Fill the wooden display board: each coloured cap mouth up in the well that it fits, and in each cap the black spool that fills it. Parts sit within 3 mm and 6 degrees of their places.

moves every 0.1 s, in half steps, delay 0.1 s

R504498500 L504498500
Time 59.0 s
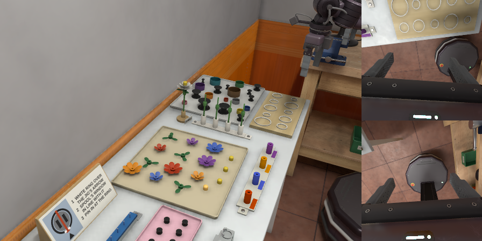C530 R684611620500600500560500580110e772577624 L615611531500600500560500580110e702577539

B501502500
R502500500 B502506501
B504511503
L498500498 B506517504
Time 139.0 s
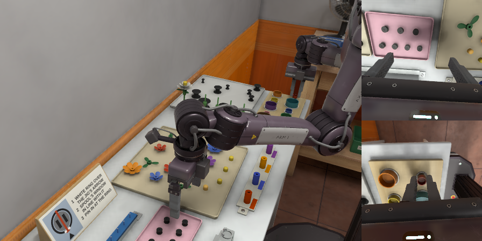C530 R625657577500600500593500464018e683603511 L510645407500600500543500590110e594611432

R503500500
R503504500
R501508499
R500510500
R500512500
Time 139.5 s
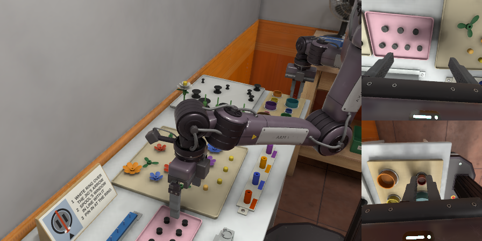C530 R625659577500600500593500464018e683603510 L510645407500600500543500590110e594611432

R503508500500500500510
R503504500500500500509
hold
hold
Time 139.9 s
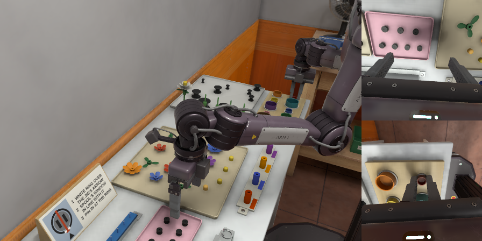C530 R625660577500600500593500464018e682603510 L510645407500600500543500590110e594611432

hold
hold
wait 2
R503484500
R500468500
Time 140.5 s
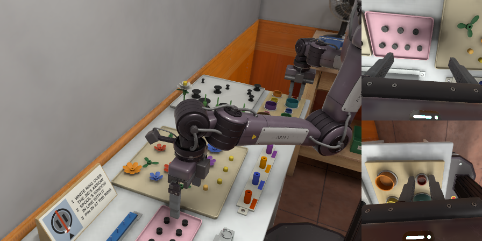C530 R625660577500600500593500464027e683603510 L510645407500600500543500590110e594611432

R486462497
R466462493500498500511
R437468487500494500500
R412478481500492500522
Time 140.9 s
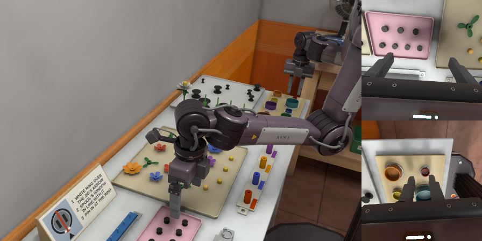C530 R621653576500600500593500464027e686603516 L510645407500600500543500590110e594611432

R399486479500492500500
R396490479499490501517
R396492476499490501500
R395494474500490503500
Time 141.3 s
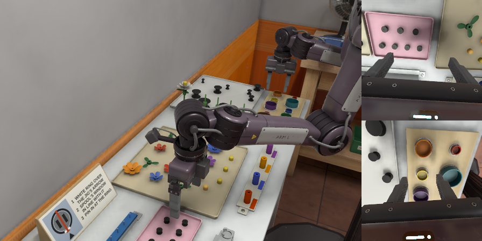C530 R600649571501600500596499471060e678608533 L510645407500600500543500590110e594611432

R395494477501490501500
R395494477499490501500
R393494476499490501500
R393494476500490503500
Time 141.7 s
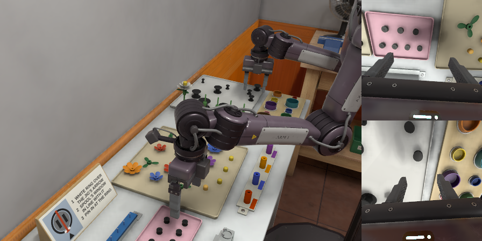C530 R576648566501600500598499478060e660611542 L510645407500600500543500590110e594611432

R396492476500488503500
R396494476499488501500
R398496477499490501500
R402498479501492501500
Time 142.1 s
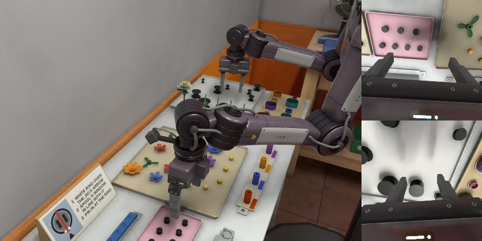C530 R553647561501600500599499486060e639609543 L510645407500600500543500590110e594611433

R417504481501492501500
R435512486500492503500
R459520491
R479520495
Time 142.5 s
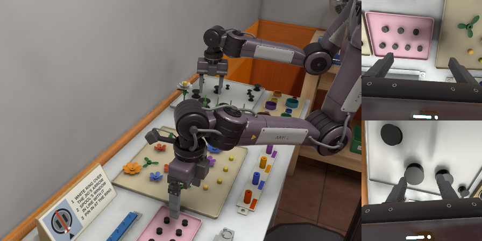C530 R534649557501600500600499492060e622603541 L510646407500600500543500590110e594611433

R493512498
hold
R504500502
hold
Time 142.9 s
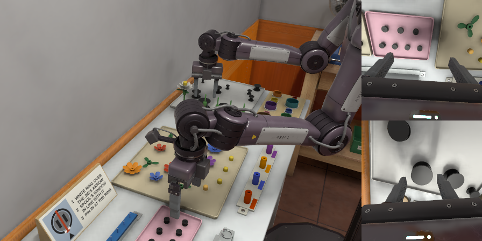C530 R530652556500600500600500493060e619602540 L510646407500600500543500590110e594611433

hold
hold
R503512500
R501524501
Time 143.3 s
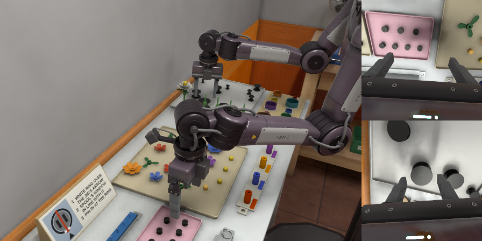C530 R530652556500600500600500493060e619602540 L510646407500600500543500590110e594611433

R501524501
R501518501500500500486
R503510500
hold
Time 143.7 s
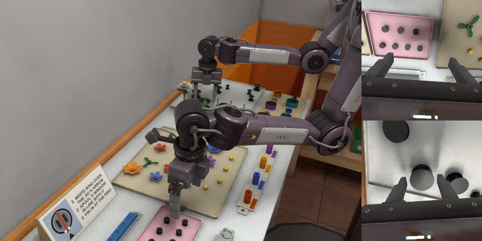C530 R530657556500600500600500493060e619602539 L510646407500600500543500590110e594611433

R503500500
hold
R503500500500500500496
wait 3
R503484500
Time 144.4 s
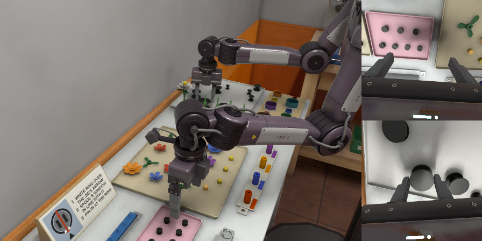C530 R530657556500600500600500493048e619602539 L510646407500600500543500590110e594611433

R506466500
R517452495
R533448486
R558452471500502500500
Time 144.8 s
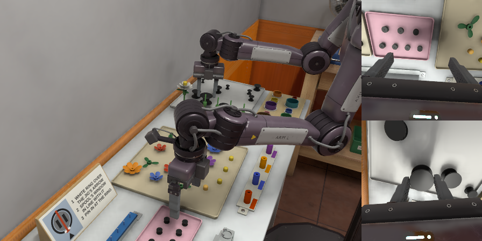C530 R534648554500600501600500493048e622604541 L510646407500600500543500590110e594611433

R581464461
R594478454499502499500
R597488452499504499500
R597492452
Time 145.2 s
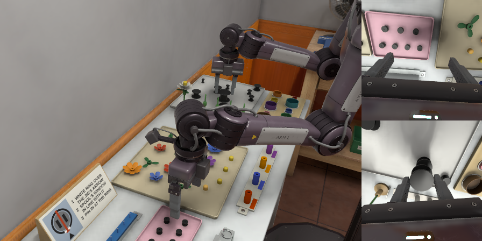C530 R550643546499600500600501491048e635608542 L510645407500600500543500590110e594611433

R597494452500504500500
R597496452
R592500456499502499500
R579506462499502499500
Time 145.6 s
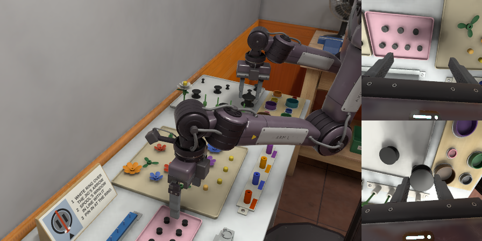C530 R570642535499600500599501489048e654611546 L510646407500600500543500590110e594611433

R562514470
R542520481
R523520490
R510512496
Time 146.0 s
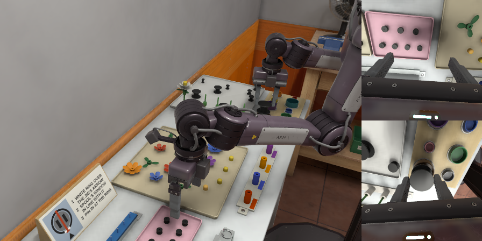C530 R582645530500600500599500488048e666610548 L510645407500600500543500590110e594611432

hold
hold
hold
R501506501
R501516501
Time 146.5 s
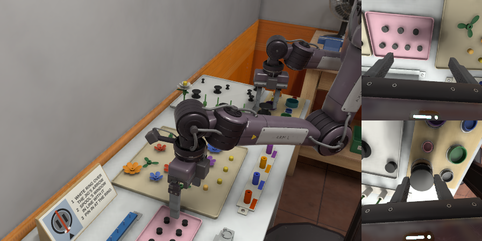C530 R583646529500600500599500488048e667610548 L510645407500600500543500590110e594611432

R503526500
R503532500
R503528500
R501518501500502500510
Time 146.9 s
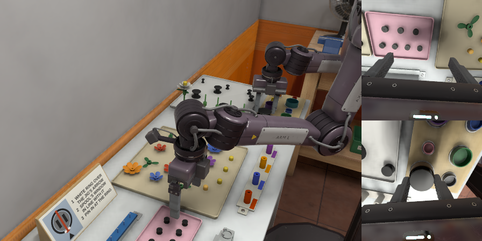C530 R583652529500600500599500488048e669610546 L510646407500600500543500590110e594611432

R501510501500502500509
hold
R503500500
hold
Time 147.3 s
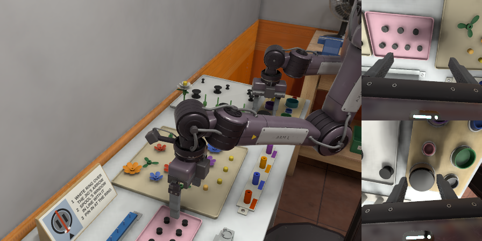C530 R582654529500600500599500487057e669610545 L510646407500600500543500590110e594611432

hold
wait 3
R503484500
R501468501500500500497
R491464508
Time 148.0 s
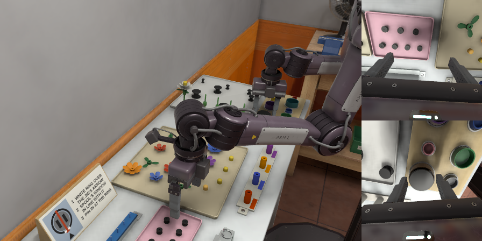C530 R583653529500600500599500487057e669610545 L510646407500600500543500590110e594611432

R477466516
R456476526
R438486538500502500500
R426494544500504500500
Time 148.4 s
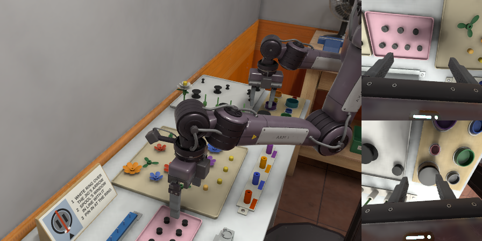C530 R575646534500600500599500487054e659611545 L510645407500600500543500590110e594611432

R422500548500504500500
R424506548501504501500
R430510542
R445516534500502503500
